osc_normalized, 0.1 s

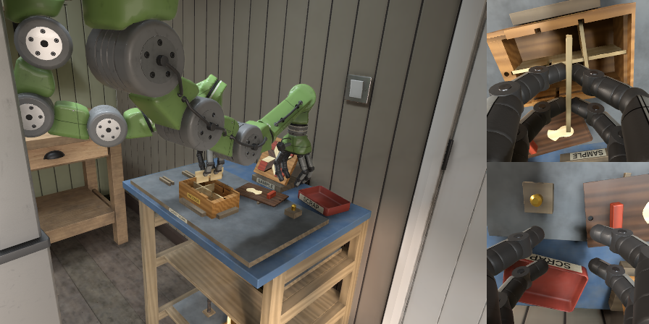R 650 -134 919, 0 0 -100, -3 100 0, 41, tips 18 -29 147, 18 29 147, -18 29 147, -18 -29 147. L 470 59 932, 0 1 -100, 27 96 1, 0, tips 19 8 146, 18 -7 147, -18 -6 146, -18 9 146. Base. Camera -212 -707 1347, 69 63 -35, 69 -72 5

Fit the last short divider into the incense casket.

[0.000, 0.000, 0.000, 0.000, 0.000, 0.000, 0.33, 0.000, 0.000, 0.000, 0.000, 0.000, 0.000, 0.000, 0.000, 0.000, 0.000, 0.000, 0.000, -0.012, -0.040, -0.020, 0.005, 0.001, 0.088, 1.00, 0.000, 0.000, 0.000, 0.000, 0.000, 0.000, 0.000, 0.000, 0.000, 0.000, 0.000, 0.000, 0.000, 0.000, 0.000]
